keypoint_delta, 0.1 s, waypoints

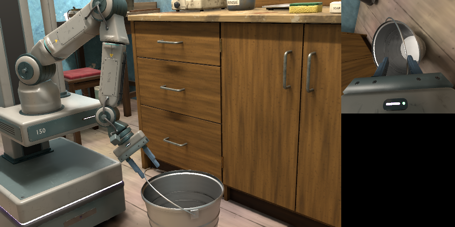R -99 544 1170, 57 79 -22, -82 57 -8, 50. Camera 879, -2 29 96, 100 5 0

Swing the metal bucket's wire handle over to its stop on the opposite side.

R546477537467517466485487462
